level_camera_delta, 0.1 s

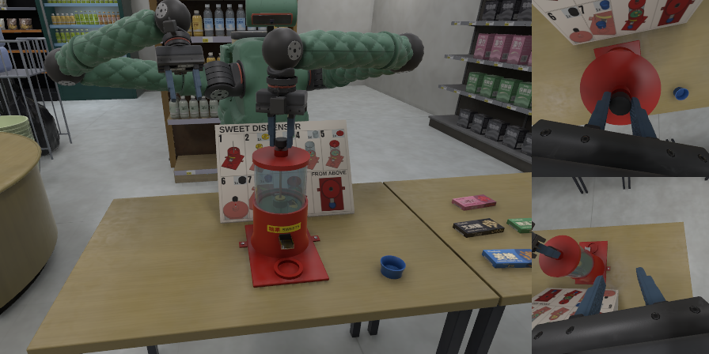R -195 164 834, 19 82 -54, -94 0 -33, 50. L 35 264 777, 0 100 0, 96 0 -27, 31. Camera 556, 0 42 91, 100 1 0

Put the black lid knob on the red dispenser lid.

R500500500 L500502499500530500491
